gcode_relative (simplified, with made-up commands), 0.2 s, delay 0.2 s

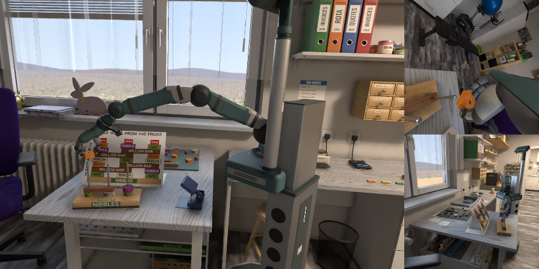R 605 565 980, 36 -11 -93, 30 96 0, 33, tips 15 22 124, 24 70 125, 6 70 125. Base. Camera -482 1041 1341, 65 -73 -23, -74 -67 4

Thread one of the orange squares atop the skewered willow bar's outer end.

G91 G1 X0.0 Y0.0 Z0.0 A0.0 B0.0 C0.0 S18.1
